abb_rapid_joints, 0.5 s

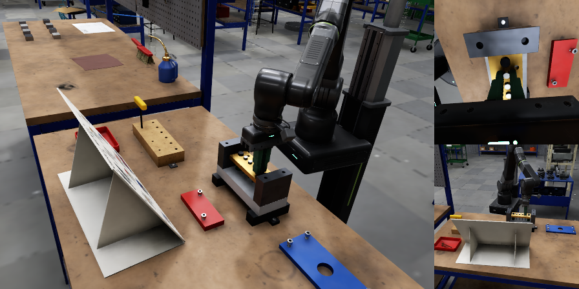R joints -43 35 83 0 62 -55, 470 299 121, 0 0 -100, 99 14 0, 10. Torso joints 457. Base. Camera 881 934 624, -35 -78 -51, -93 37 6
MoveAbsJ [-43.4,35.2,82.7,0.1,62.0,-54.9], vmax, fine, tool0;
g_MoveTo 10.3;
Set_torso [457.0];
Set_base [0.0,0.0,0.0];

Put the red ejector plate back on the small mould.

MoveAbsJ [-43.3,34.6,82.0,0.1,63.4,-54.9], vmax, fine, tool0;
g_MoveTo 22.3;
Set_base [-0.1,0.2,0.0];
